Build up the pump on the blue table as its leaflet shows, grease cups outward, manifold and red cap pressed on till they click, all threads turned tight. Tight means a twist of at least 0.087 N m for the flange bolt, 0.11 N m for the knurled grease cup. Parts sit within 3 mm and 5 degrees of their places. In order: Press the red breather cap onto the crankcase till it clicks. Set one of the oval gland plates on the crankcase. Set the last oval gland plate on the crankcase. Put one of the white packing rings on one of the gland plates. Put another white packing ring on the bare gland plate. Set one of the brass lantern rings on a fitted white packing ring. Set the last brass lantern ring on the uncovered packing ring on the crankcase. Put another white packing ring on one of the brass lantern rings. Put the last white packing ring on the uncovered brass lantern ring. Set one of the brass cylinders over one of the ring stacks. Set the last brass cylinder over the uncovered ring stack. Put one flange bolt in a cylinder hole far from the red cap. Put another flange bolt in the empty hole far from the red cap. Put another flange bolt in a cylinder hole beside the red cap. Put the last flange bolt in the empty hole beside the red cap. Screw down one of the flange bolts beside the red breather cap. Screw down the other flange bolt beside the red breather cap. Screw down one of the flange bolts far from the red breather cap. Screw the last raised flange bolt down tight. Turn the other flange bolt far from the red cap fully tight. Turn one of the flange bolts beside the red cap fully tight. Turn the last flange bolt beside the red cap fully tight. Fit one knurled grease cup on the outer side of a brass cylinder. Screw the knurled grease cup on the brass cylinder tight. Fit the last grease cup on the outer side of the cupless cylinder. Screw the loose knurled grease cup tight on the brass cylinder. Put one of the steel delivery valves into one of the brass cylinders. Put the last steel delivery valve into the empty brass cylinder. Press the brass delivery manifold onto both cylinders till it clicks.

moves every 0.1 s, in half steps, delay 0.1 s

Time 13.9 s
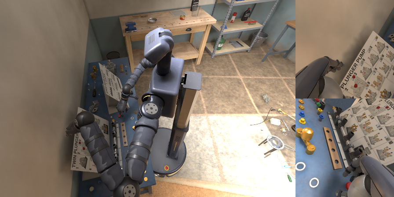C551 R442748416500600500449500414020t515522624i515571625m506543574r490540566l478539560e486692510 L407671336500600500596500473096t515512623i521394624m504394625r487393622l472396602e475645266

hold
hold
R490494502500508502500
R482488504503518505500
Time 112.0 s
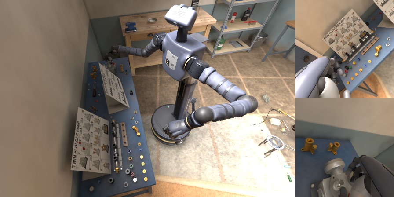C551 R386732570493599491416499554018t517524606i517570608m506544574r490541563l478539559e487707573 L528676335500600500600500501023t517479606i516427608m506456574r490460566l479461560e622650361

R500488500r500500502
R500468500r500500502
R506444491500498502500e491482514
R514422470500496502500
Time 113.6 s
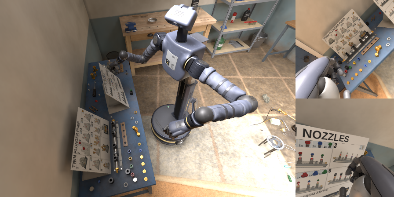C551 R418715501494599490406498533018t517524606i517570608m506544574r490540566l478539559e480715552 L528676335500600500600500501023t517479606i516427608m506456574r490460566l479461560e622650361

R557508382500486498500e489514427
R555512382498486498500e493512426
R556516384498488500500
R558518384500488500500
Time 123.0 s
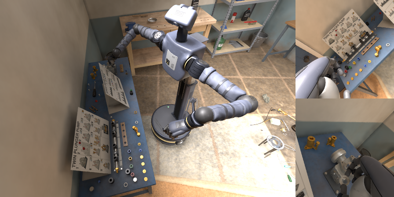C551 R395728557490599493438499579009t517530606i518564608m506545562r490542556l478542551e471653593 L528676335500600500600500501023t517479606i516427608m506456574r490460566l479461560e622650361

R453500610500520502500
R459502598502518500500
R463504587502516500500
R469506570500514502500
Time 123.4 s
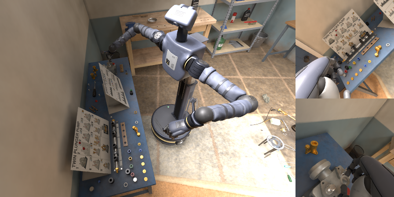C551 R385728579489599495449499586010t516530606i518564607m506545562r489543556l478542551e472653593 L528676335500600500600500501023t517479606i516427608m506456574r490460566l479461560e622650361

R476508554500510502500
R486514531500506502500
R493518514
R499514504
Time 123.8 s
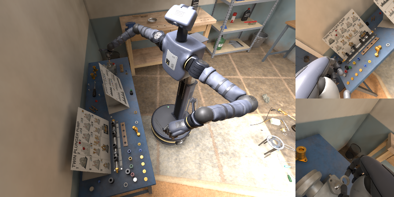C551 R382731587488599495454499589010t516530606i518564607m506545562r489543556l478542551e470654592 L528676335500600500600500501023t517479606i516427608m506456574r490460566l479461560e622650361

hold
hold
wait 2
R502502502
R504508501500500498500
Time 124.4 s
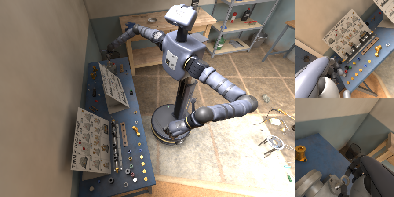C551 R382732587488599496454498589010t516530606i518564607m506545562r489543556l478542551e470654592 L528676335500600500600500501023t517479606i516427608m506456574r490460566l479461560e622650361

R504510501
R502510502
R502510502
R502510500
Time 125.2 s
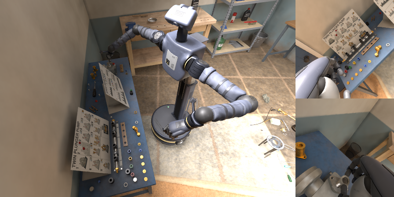C551 R383736587489599495454499589010t516530606i518564607m506545562r489543556l478542551e470656592 L527676335500600500600500501023t517479606i516427608m506456574r490460566l479461560e622650361

R502510500
R502510500
R500510500
R500510500
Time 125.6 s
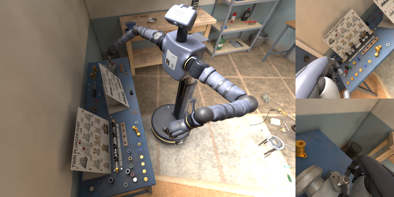C551 R383738587489599495454499589010t516530606i518564607m506545562r489543556l478542551e469657591 L527676335500600500600500501023t517479606i516427608m506456574r490460566l479461560e622650361

R502510500
R502510500
R500512500t501504498i501496498
R500512500
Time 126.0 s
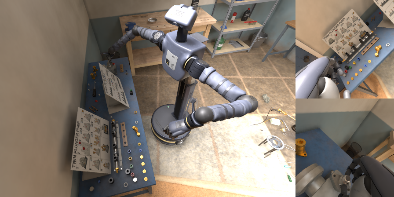C551 R383741587489599495454499589010t517530606i518564607m506545562r489543556l478542551e469658590 L527676335500600500600500501023t517479606i516427608m506456574r490460566l479461560e622650361

R502510500
R502508502e493498497
R500506500
hold
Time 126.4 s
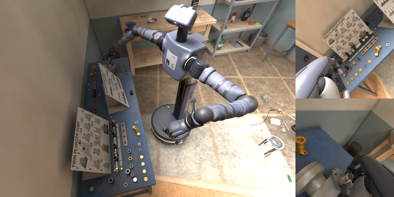C551 R383743587489599495454499589009t517530606i518564607m506545562r489543556l478542551e468658590 L528676335500600500600500501023t517479606i516427608m506456574r490460566l479461560e622651361

hold
hold
Rt500502499i500497499
Rt500501500i500499500
Rt500499500i500501500
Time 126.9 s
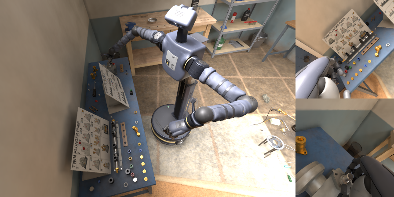C551 R383743587489599495454499589009t517530606i518564607m506545562r489543556l478542551e468658590 L527676335500600500600500501023t517479606i516427608m506456574r490460566l479461560e622651361

Rt500497501i500503500
Rt500496500i500504500
Rt500496500
Rm500499504r500499502l500499501
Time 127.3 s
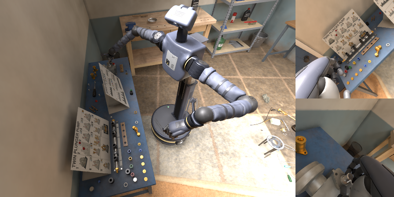C551 R383743587489599495454499589015t517527606i518568607m506545562r489543556l478542551e468658590 L527676335500600500600500501023t517479606i516427608m506456574r490460566l479461560e622651361

Rm500498507r500500504l500500503
R500492502i499500500m500499508r500499505l500499503
R500476502m500500506r500499503l501497504
R500462500m500500505r501497504l501498504
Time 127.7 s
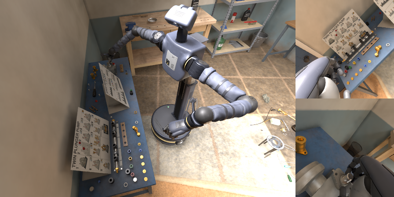C551 R383742587489599495454499589016t517525606i517569608m506543570r490542561l478541554e469657591 L527676335500600500600500501023t517479606i516427608m506456574r490460566l479461560e622651361

R500456498t500499500r501498504
R500458500
R500468500r500500502l500500502
R500480500
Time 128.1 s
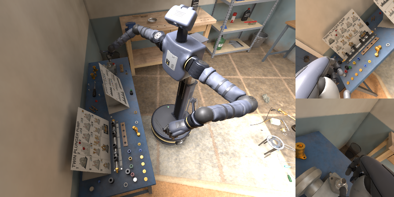C551 R383733587489599496454499589017t517524606i517569608m506543574r491540565l479539558e471654592 L528676335500600500600500501023t517479606i516427608m506456574r490460566l479461560e622651361

hold
hold
hold
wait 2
Re500510500
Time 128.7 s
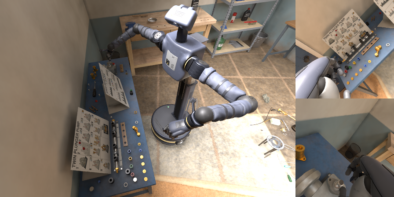C551 R383731587489599495454499589017t517524606i517569608m506543574r490540565l478539559e471654593 L527676335500600500600500501023t517479606i516427608m506456574r490460566l479461560e622651361

hold
Re506514501
hold
Re504516501
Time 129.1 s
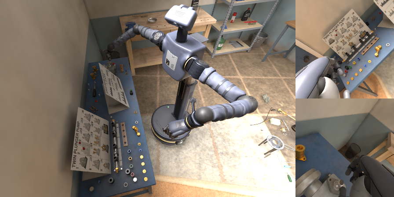C551 R383731587489599495454499589017t517524606i517569608m506543574r490540565l478539559e472656593 L527676335500600500600500501023t517479606i516427608m506456574r490460566l479461560e622650361

hold
Re509520502
hold
R502502500e508526500
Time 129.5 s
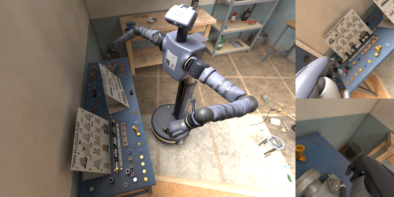C551 R383732587489599495454499589017t517524606i517569608m506543574r490540565l478539559e473660593 L527676335500600500600500501023t517479606i516427608m506456574r490460566l479461560e622650361

Re506530499
Re508534498
Re507536496
Re511546494
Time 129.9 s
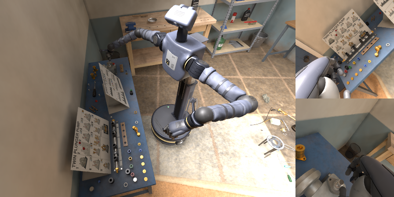C551 R383731587489599495454499589017t517524606i517569608m506543574r490540565l478539559e475666593 L528676335500600500600500501023t517479606i516427608m506456574r490460566l479461560e622650361

Re512550491
Re512554487
R500500500e512560481
Re509562476
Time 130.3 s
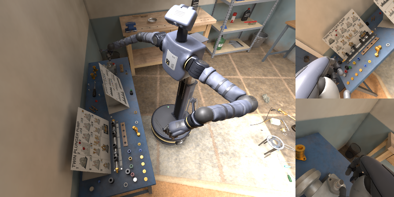C551 R383731587489599495454499589017t517524606i517569608m506543574r490540565l478539559e478678591 L528676335500600500600500501023t517479606i516427608m506456574r490460566l479461560e622650361

Re506544480
R500500500
hold
hold
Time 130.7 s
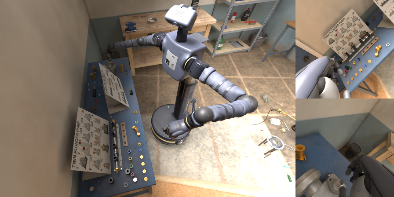C551 R383731587489599495454499589017t517524606i517569608m506543574r490540565l478539559e479683588 L527676335500600500600500501023t517479606i516427608m506456574r490460566l479461560e622650361

R509496496502488500500i500501500
R519492492500474500500
R532494485500458500500
R543496479500444500500
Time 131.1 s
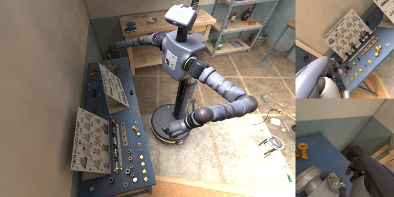C551 R385730586489599494443499582017t517524606i517570608m506543574r490540565l478539559e484680593 L527676335500600500600500501023t517479606i516427608m506456574r490460566l479461560e622650361

R552500473500432500500
R554500473500426500500
R556504472500424500500
R556510474500422500500
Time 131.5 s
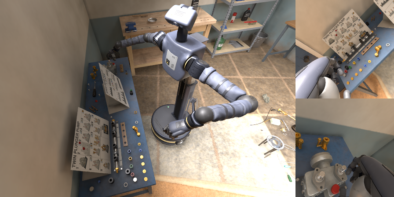C551 R396730580493599491410498544017t517524606i517570608m506543574r490540565l478539559e500679600 L528676335500600500600500501023t517479606i516427608m506456574r490460566l479461560e622650361

R556518474500422500500
R556526472498422498500
R556534472498422498500
R554542473500424500500
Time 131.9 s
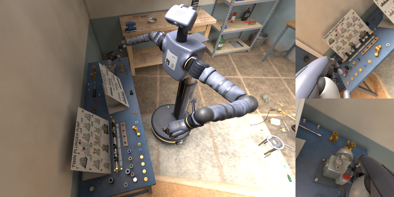C551 R408734574500599488401498488017t517524606i517570608m506543574r490540565l478539559e510676603 L528676335500600500600500501023t517479606i516427608m506456574r490460566l479461560e622650361

R554548473500424500500
R554550475498426498500
R550548475498432498500
R542546477498440498500
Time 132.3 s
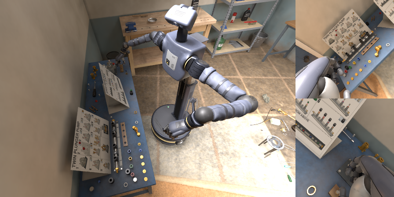C551 R420744568506599490421498439017t517524606i517570608m506543574r490540565l478539559e510680602 L528676335500600500600500501023t517479606i516427608m506456574r490460566l479461560e622650361

R535540481500450500500
R528534486500460500500
R519530492500476500500
R509528496500488500500
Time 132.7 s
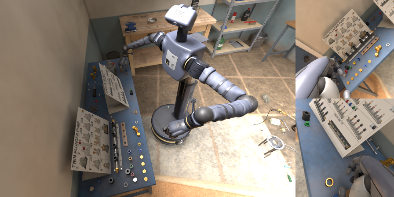C551 R427752565509599492446498416017t517524606i517570608m506543574r490540565l478539559e508683600 L527676335500600500600500501023t517479606i516427608m506456574r490460566l479461560e622650361

R504518499
hold
R500500500
hold
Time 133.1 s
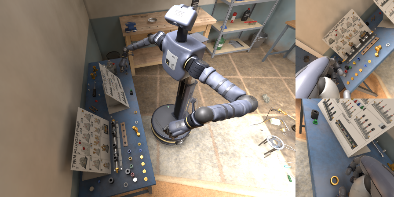C551 R428755565509599492448498414017t517524606i517570608m506543574r490540565l478539559e507685599 L528676335500600500600500501023t517479606i516427608m506456574r490460566l479461560e622650361

R502500498
R507510493500500498500
R513524485
R513534485
R510538490
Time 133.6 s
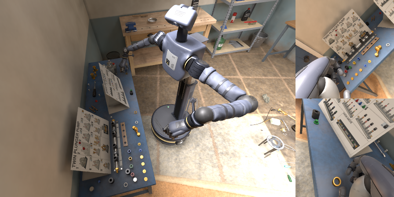C551 R430759562510599492448498414017t517524606i517570608m506543574r490540565l478539559e508687598 L527676335500600500600500501023t517479606i516427608m506456574r490460566l479461560e622650361

R505534495
R502526500
R500514500
hold
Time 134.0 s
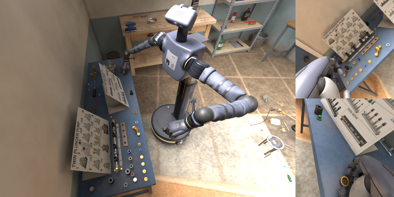C551 R430765562510599492448498414017t517524606i517570608m506543574r490540565l478539559e508690597 L527676335500600500600500501023t517479606i516427608m506456574r490460566l479461560e622650361

R500500500
hold
Rt500503500i500497500
Rt500510500i501490500
Rt499502499i500498499r500501500
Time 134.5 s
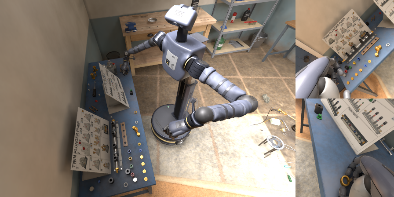C551 R430765561510599492448498414013t517527606i517567608m506543574r490540565l478539559e508690597 L527676335500600500600500501023t517479606i516427608m506456574r490460566l479461560e622650361

Rt500499500i500498500r500501501
Ri500498499
Rt501501499i501495499m500500498r500500498l501500498
Rt500504499i501495498m500500497
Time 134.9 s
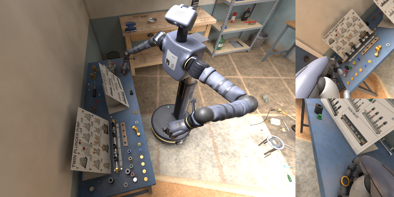C551 R430765561510599492448498414012t517527606i518564607m506543573r490541566l478539559e508690597 L528676335500600500600500501023t517479606i516427608m506456574r490460566l479461560e622650361

Rt500502500i500500501m500500501r499500500l500500501
Ri500499500m500500501l500500501
Rt500503499i500496499m500501498r500500498l500501499
Rm500500497
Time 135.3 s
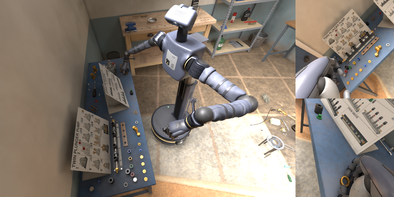C551 R430765561510599492448498414010t517528606i518563608m506543572r490540565l479539559e508690597 L528676335500600500600500501023t517479606i516427608m506456574r490460566l479461560e622650361

Rt500504499i501494498m500500497l501501497
Rm500500497r500500497l501501498
Rm500500497l501501498
Rt500504498m500500497r500500497l500500498
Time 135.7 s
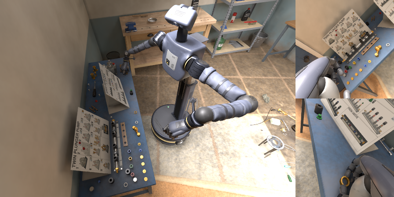C551 R430765561510599492448498414009t517529607i518563608m507544568r490540561l479541555e508690597 L528676335500600500600500501023t517479606i516427608m506456574r490460566l479461560e622650361

R500500500
R500486500m500500497r500501497l500500498e498486509
R500468500
R500462500
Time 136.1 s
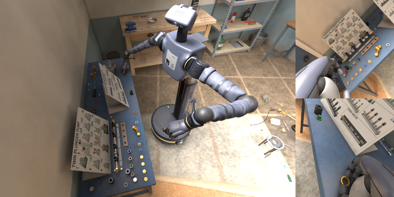C551 R430762561510599492448498414009t517529607i518563608m507544565r490541558l479541553e508687598 L527676335500600500600500501023t517479606i516427608m506456574r490460566l479461560e622650361

R500470500m500501498r499501498l500501498
R500482500
hold
hold
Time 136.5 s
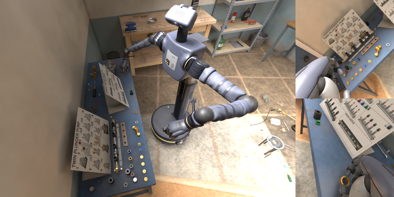C551 R430758561510599492448498414010t517529607i518563608m507544563r490542556l478542551e509685599 L528676335500600500600500501023t517479606i516427608m506456574r490460566l479461560e622650361

hold
R500478500
R498452500
R486426503500504500500
R469412506500510500500
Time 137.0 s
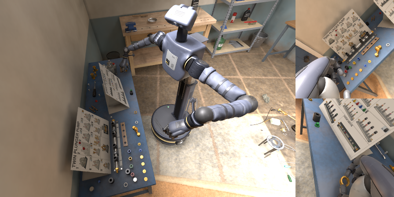C551 R430751562510599492448498415010t517529607i518563608m507544563r490542556l478542551e509681601 L527676335500600500600500501023t517479606i516427608m506456574r490460566l479461560e622650361

R433416510500524500500e466460511
R403434514500536498500
R387452517500540498500
R386464520500540500500
